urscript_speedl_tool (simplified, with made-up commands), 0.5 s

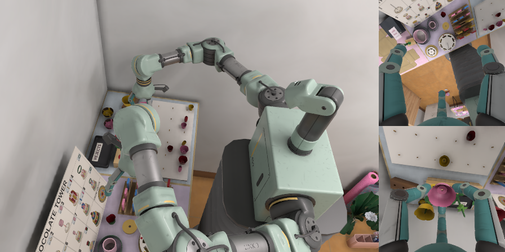R -81 1085 950, 0 100 0, -46 0 -89, 48, tips 0 -33 146, 28 15 146, -28 16 146. L -49 771 419, 0 100 0, 4 0 100, 142, tips 0 82 147, 71 -41 147, -71 -41 147. Base. Camera 1291, 9 78 62, 99 -11 0

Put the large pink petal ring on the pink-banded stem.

right: speedl(in_tool([-0.066, 0.144, -0.092, 0.00, -0.01, -0.37]), a=5)
right: rq_move(196)
right: set_thumb([0.000, 0.000, 0.000])
right: set_index([0.000, 0.000, 0.000])
right: set_middle([0.000, 0.000, 0.000])
left: speedl(in_tool([0.000, 0.000, 0.000, 0.00, 0.00, 0.00]), a=5)
left: rq_move(0)
left: set_thumb([0.000, 0.000, 0.000])
left: set_index([0.000, 0.000, 0.000])
left: set_middle([0.000, 0.000, 0.000])
set_base([0.000, 0.000, 0.000])
